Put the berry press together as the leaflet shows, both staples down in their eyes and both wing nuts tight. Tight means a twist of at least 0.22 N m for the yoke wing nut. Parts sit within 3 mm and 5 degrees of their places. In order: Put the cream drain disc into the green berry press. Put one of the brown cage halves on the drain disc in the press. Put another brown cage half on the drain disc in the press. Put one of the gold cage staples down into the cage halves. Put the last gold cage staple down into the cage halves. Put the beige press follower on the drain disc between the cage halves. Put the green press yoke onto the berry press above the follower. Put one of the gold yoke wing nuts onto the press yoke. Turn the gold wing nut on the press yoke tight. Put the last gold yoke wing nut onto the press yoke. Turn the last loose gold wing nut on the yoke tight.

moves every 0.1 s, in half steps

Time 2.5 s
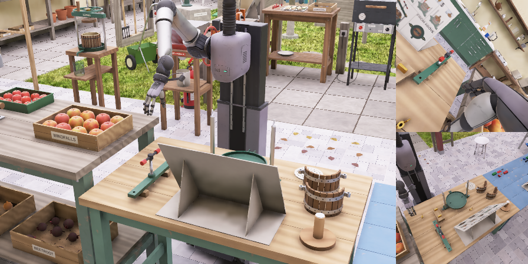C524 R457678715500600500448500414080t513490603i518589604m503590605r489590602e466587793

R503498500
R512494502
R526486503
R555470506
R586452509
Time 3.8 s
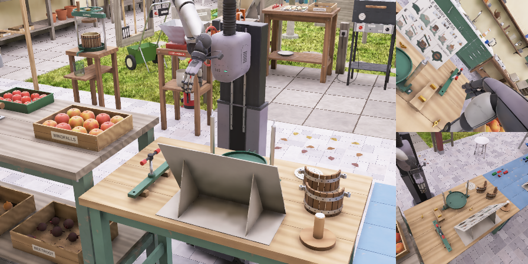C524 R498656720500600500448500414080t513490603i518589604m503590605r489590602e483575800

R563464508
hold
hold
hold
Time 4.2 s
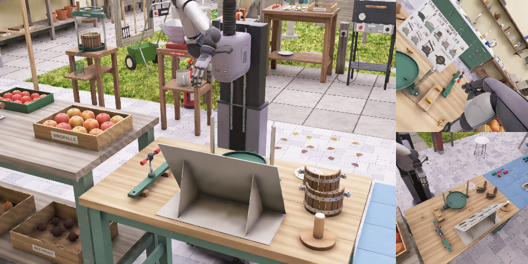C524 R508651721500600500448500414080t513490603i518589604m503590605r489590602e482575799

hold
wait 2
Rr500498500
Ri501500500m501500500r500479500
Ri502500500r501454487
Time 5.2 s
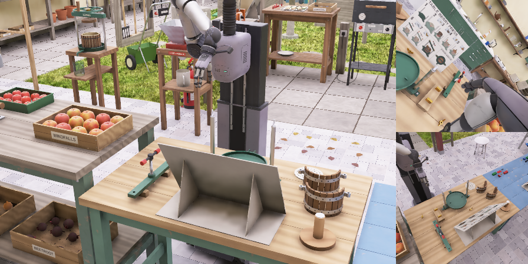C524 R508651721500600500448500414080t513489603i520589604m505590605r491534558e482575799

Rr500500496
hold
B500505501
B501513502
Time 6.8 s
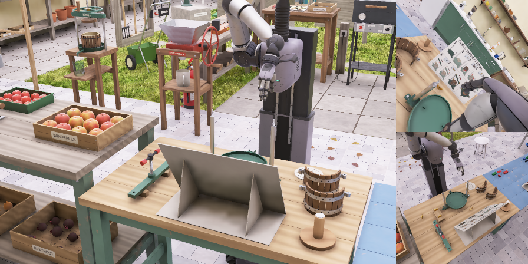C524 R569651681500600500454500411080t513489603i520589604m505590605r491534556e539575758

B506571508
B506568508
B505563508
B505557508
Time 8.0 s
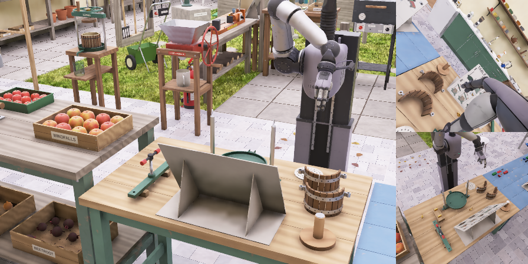C524 R617651653500600500458500409080t513489603i520589604m505590605r491534556e583575728

hold
hold
hold
hold
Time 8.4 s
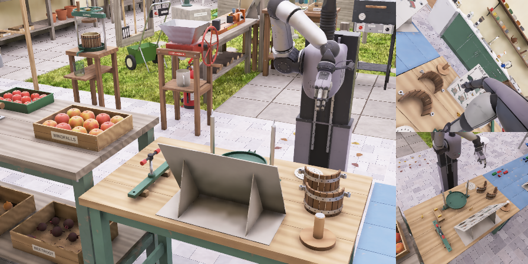C524 R617651653500600500458500409080t513489603i520589604m505590605r491534556e583575728

hold
R501514506500498500500t500504501i500494501m500496500
R500534510500496500500t500512501i500485501m500488500
R498570519500492500500m500488500
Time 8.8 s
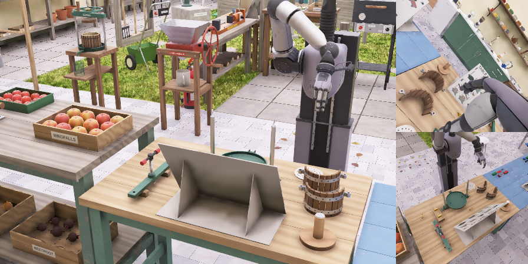C524 R617652653500600500458500409076t513495604i520581606m505584605r491534556e583576728

R496604527500488500500t500512500i500489500m500488500
R494634536500486500500t500511500i500489500m500488500
R494650542500484500500t500513500i500488500m500488500
R495660547500482500500t500513500i500489500m500488500
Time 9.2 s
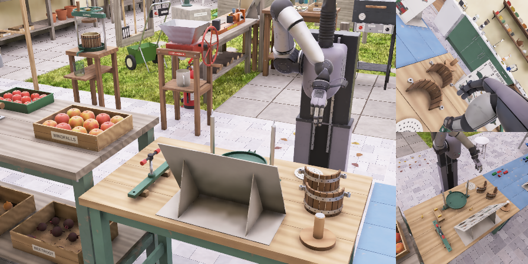C524 R616669658500600500464500407045t513510605i520566606m505568605r491534556e586577724

R495664547500480500500t500510500i500495500m500495500
R495666550501480498500t500503500i500496500m500495500
R495664547501480498500t500503500m500496500e477604393
R496658546500482497500t500503499i500497499m500497499
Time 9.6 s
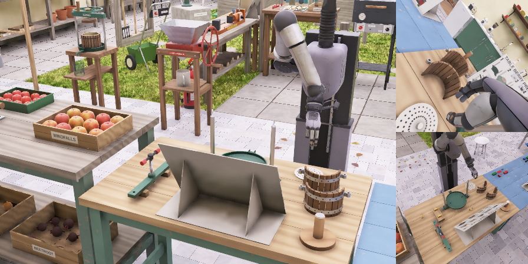C524 R614697665499600500474500403028t513518605i520559605m505560605r491534556e587587710

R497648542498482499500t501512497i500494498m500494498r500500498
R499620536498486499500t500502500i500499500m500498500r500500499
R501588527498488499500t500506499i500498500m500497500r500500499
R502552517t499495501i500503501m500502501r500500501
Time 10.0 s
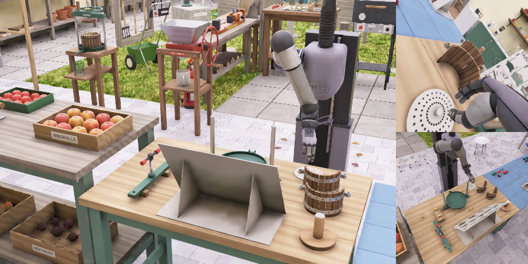C524 R613716671500600500482500402018t513525603i520555605m505556605r491534554e584604698

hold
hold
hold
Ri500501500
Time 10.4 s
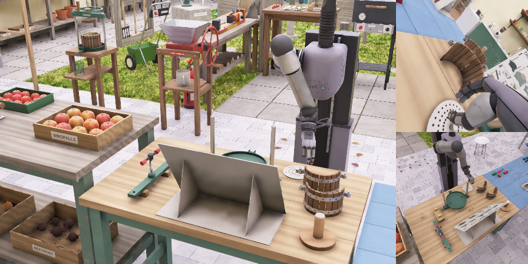C524 R613718671500600500483500402025t512520604i520558605m505558605r491534555e583607696

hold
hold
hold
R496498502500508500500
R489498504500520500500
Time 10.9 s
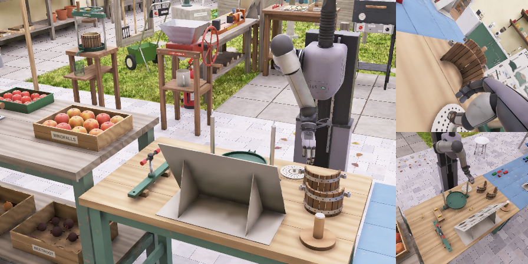C524 R613718671500600500483500402026t512520604i520559605m505558605r491534555e583607696

R476498507500538500500
R465500510502556501500
R457500514502572501500
R453498516502580501500
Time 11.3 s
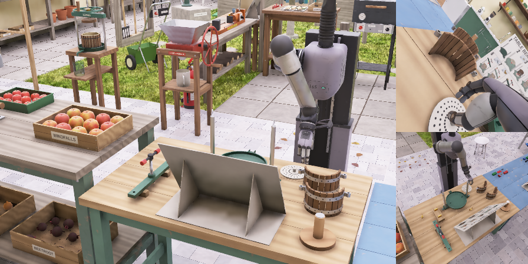C524 R610718672500600500464500407026t512520604i520559605m505558605r491534555e583608696

R452498517500582500500
R453498516500578500500e480514499
R461498512500566500500
R471498510502550501500
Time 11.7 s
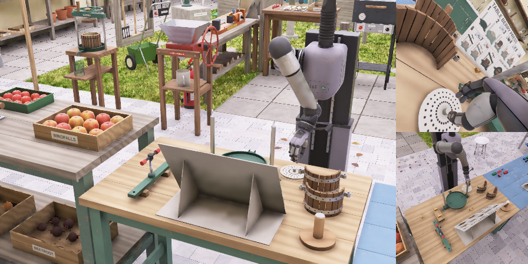C524 R602718675500600500426500432026t512520604i520559605m505558605r491534555e581610695

R482498506
hold
R499500502500506500500
hold
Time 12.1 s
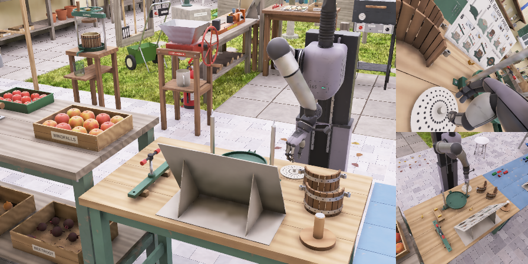C524 R600717675500600501418500442026t512520604i520559605m505558605r491534555e580610695

hold
hold
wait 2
R500506500
R500514500
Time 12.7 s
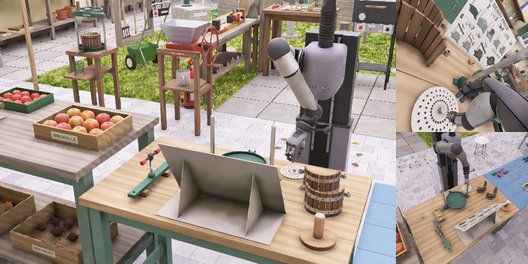C524 R600718675500600500418500443026t512520604i520559605m505558605r491534555e580610695

R502532501
R502546501499500502500
R502554501
R502554501
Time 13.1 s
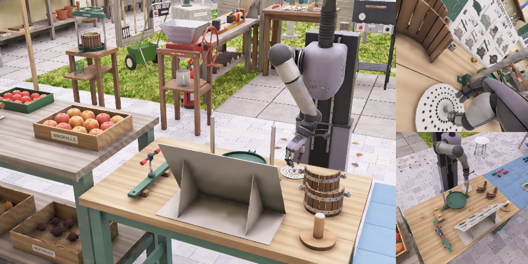C524 R600724675500600500418500443026t512520604i520559605m505558605r491534555e581616693

R502544501
R502534501
R500520500
hold
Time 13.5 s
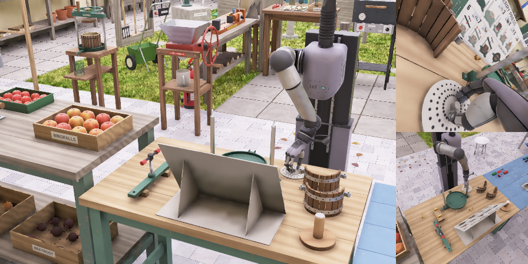C524 R600730675500600500418500443026t512520604i520559605m505558605r491534555e583621691

hold
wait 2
Rt500504500i500495500m500495500
hold
Rt500504500i500495500m500495500
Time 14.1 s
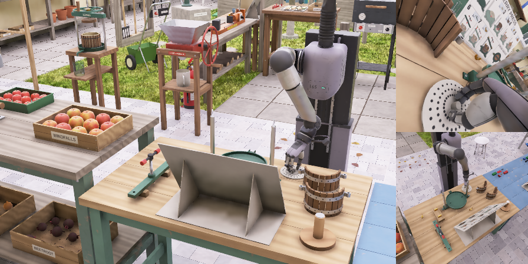C524 R600730675500600500418500443021t512522604i520556605m505556605r491534555e583621691

Rt500503500i500495500m500495500
Rt500503500i500495500m500495500
Rt500503500i500495500m500495500
Rt500503500i500495500m500495500
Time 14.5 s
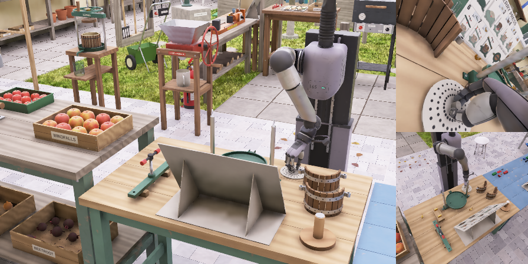C524 R600730675500600500418500443010t512526604i520549605m505549605r491534555e583621691

Rt500499500i500495500m500497500
Ri500494499m500500499
R502500501t501506499i500498499m500497499
Rt501513497i499498499m499495498r500500498
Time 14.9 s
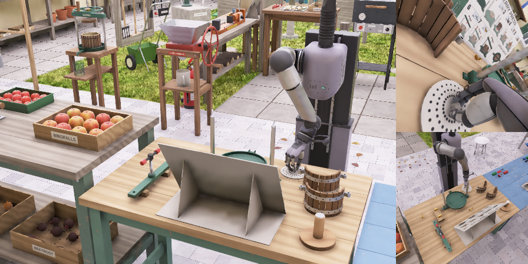C524 R600730675500600500418500443009t512525604i520545606m506547605r491534555e583621691

Rt501511497i499499499m500496498
R502490501i499496498m500495497r500500498
R500472500t501509497r500500498
R500444500r500500498
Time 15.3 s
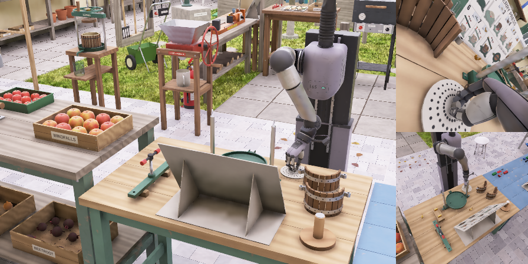C524 R600730675500600500418500443007t513527604i520547605m506547605r491534553e583621691

R500414500m499495498r500500498
R502382501r500500498
R502354501
R502334501t501511496i498495498m500494497r500500498
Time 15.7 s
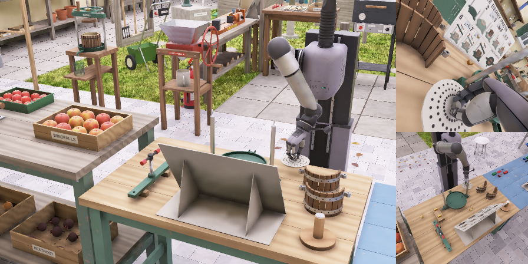C524 R600714675500600500418500443007t513527604i520546605m505547605r491534550e580607697

R502322501t501513496i498494498m500493497r500501498
R502316501r500501498e456384622
R503314503r500501498e454402628
R499314502
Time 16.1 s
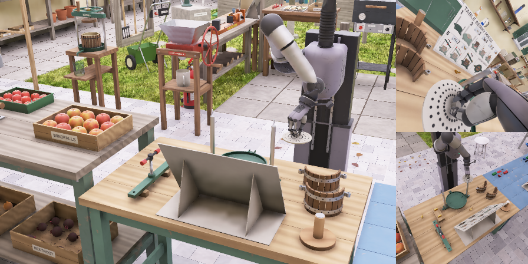C524 R599691675500600500418499443006t513528604i520547605m506547605r491535548e574589714

R493314499500496500500r500501499
R472324493502490501500
R442340483502482501500
R404374472503474500500
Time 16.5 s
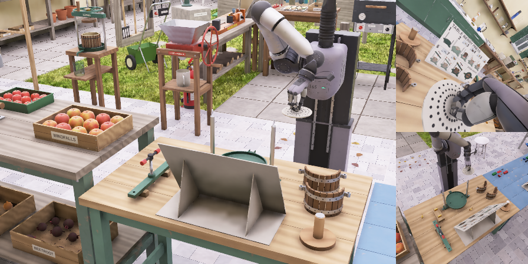C524 R596660674499600500420499440006t513528604i520547605m506547605r491536547e565581733

R367416463501464498500
R339456466500458500500
R324482477499452502500
R323502502499452502500
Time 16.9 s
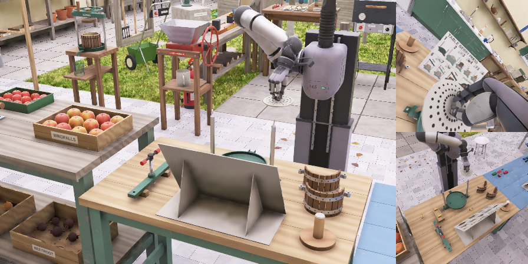C524 R575650669501600500433501426006t513528604i520547605m506547605r491536547e549590749

R328518527499452502500e402640619
R349550542500458503500e418652609
R383596541500466503500
R421636530500476503500m499492496
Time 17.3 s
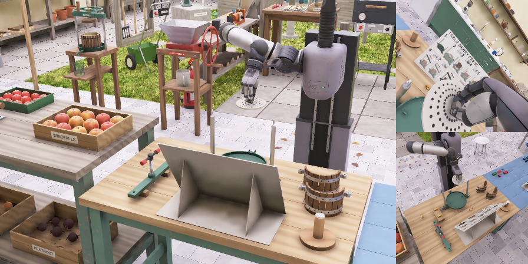C524 R550655673501600500452500412006t513528604i520547605m506547605r491536547e535610765

R458664517
R482676509
R496682505
R500680503
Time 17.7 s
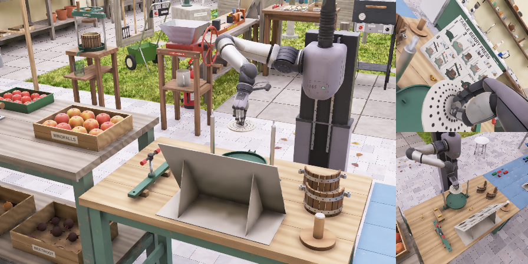C524 R545681675500600500457500410006t513528604i520546605m505547605r491536547e532622767

R504676501
R504656501
R506624502
R506582502
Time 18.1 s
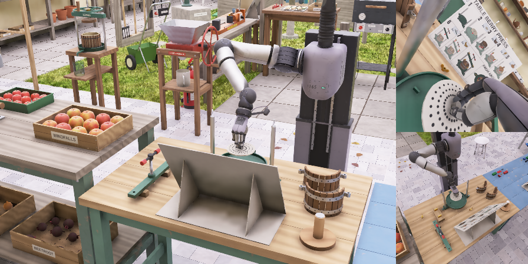C524 R545705675500600500457500410006t513528604i520546605m505547605r491536547e530625759

R504544501
hold
R503506500t499508498i500496499m500494497
hold
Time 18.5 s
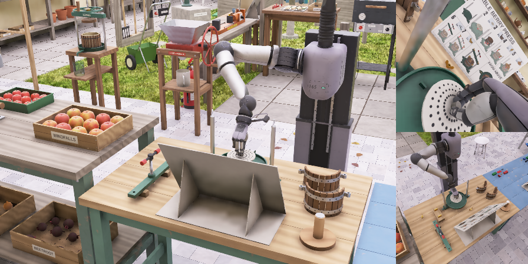C524 R545711676500600500457500410006t513527604i520546605m505547605r491536547e530627756

hold
Rt500509497i499497499
R501502498
R503506497497500500500
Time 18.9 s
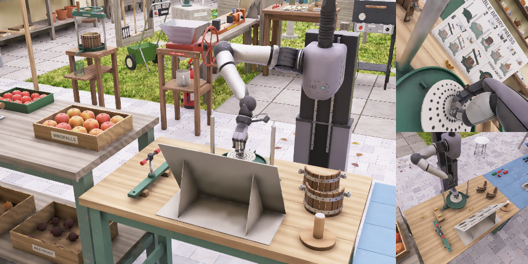C524 R545711676500600500457500410007t512527604i520546605m506547605r491536547e530627756

R501518496494500501500t500511497m499494497
R503532497
R501538498
R503538500i499496498m499493496
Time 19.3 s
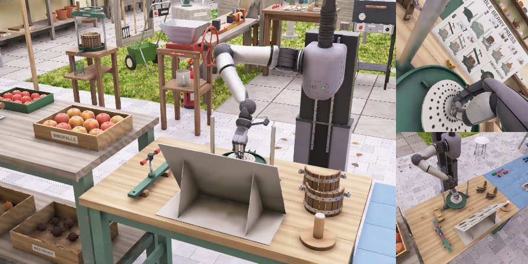C524 R545714675500600498457498410006t512527604i520546606m505547605r491536547e530629754

R503532500
R503526500t501511496
R503518500
hold
